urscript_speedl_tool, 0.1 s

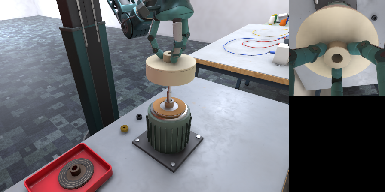R 66 166 481, 0 100 0, -14 0 99, 35, tips 0 -26 152, 23 13 152, -21 12 152. Base. Camera 1224, -2 53 85, 100 5 0

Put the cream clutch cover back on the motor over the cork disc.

speedl(in_tool([-0.001, -0.002, 0.104, 0.00, 0.00, 0.00]), a=5)
rq_move(221)
set_thumb([0.000, 0.000, 0.000])
set_index([0.000, 0.000, 0.000])
set_middle([0.000, 0.000, 0.000])
set_base([0.000, 0.000, 0.00])
